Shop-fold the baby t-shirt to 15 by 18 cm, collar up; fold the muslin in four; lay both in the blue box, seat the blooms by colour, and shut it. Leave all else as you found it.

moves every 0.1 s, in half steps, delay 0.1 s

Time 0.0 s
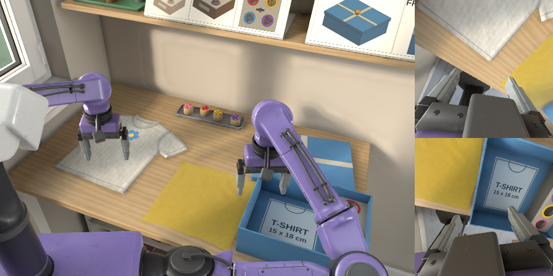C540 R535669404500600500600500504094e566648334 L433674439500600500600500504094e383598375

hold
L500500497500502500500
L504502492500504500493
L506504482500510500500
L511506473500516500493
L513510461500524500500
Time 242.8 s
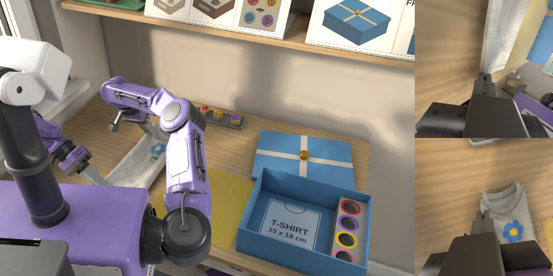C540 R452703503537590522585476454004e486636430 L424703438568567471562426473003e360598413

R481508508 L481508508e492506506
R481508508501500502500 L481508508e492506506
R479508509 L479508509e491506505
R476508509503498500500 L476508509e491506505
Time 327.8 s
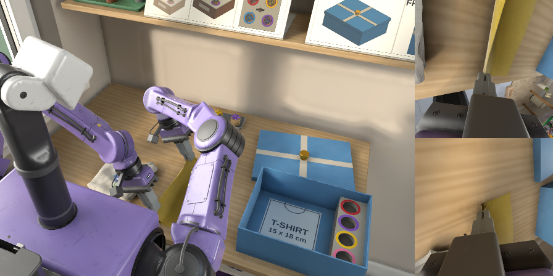C540 R488703467542589482582455464002e506632407 L466703416541589482582455465002e372613445

R479528509 L478528508e478520510
R484520505 L482520507e482516507
L488512504e487512506
R494506502 Le494506502
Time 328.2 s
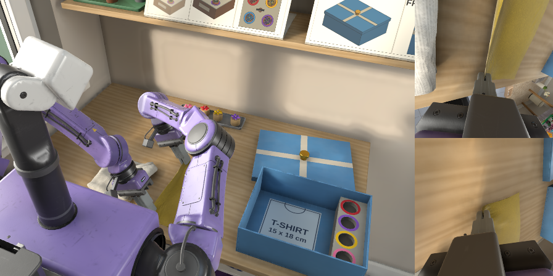C540 R485707468543588482581453465002e503636409 L463707417543589482581453465002e370615446

hold
hold
R500500500
hold
R500500500500500500510 L500500500499500498506
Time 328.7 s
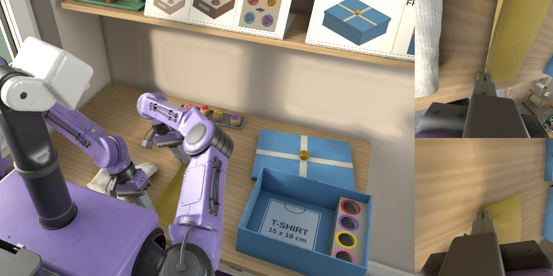C540 R485707469543588482581453465002e502636409 L462707417543589482582454465002e369616446

R500500500500500500506
R500498500 L500498500499500498510
hold
R500496500500500500512 L500496500500500500504
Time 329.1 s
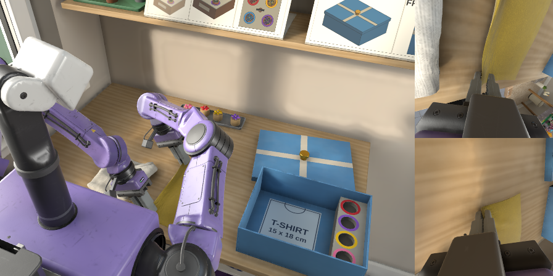C540 R485707469543588482581453465006e502636409 L462707417543588481581453466014e369616446

R498496501 L498496501
R497494503500500500503 L496494501501500502503
R494492502 L494494502
R493490503 L491490502
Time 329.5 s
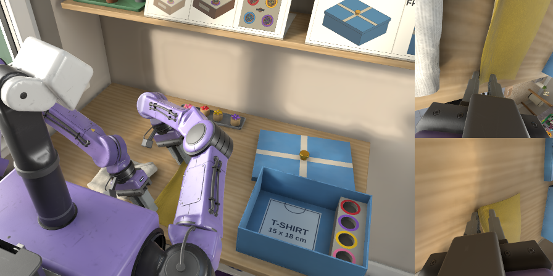C540 R484706469543588482581453465021e502636409 L462706417543588481581453465021e368616446

R491488502501500502500 L491488502501500502500
R490488503501500502504 L491486502501500502504
R491486502501500504500 L493486503503500503500
R494484502501500504500 L494484502
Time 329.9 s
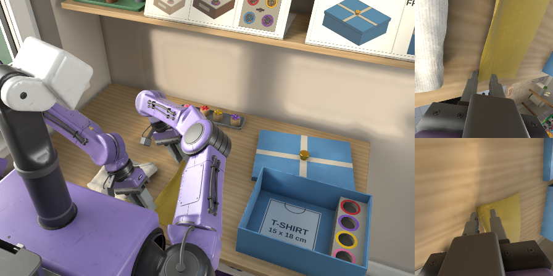C540 R483705469543589482582454465025e501635409 L461705418542589482582454465025e366615445

R497480503502500506500 L495482504502500506500
R497478503502500506504 L497480503502500506504
R496478501503500507500 L497478503502500509500
R496478501505500509500 L497476500503500510500
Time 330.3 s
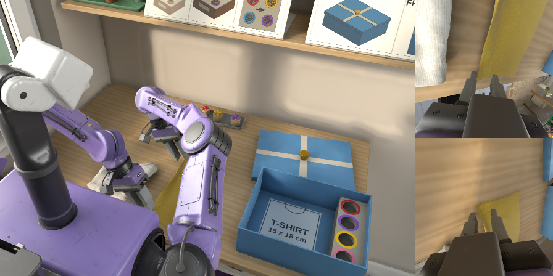C540 R482702470540590483583456465029e502633408 L460702418540590483583456465029e366613444

R496478501505500509500 L497476500503500510500
R498478501504500512500e525488493 L497478500506502511500
R502480499504498512500e529488492 L497480503505504509500
R506482495504492512503e540488488 L498482507508508509503
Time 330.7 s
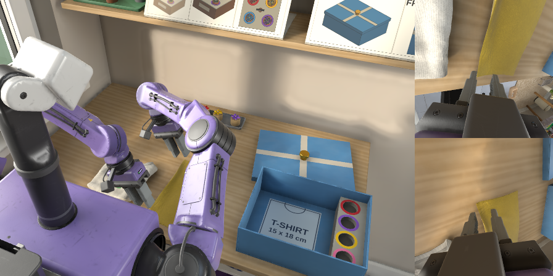C540 R482699470536592485585461464029e505631407 L460699418535592485585462464029e367611442

R514484489506486511500e553484483 L498484510508514509500
R517484483506478511500 L499484511509520508500
R525484477507470512500 L499484514510526510500
R531484472507464512500 L499484518512532508500
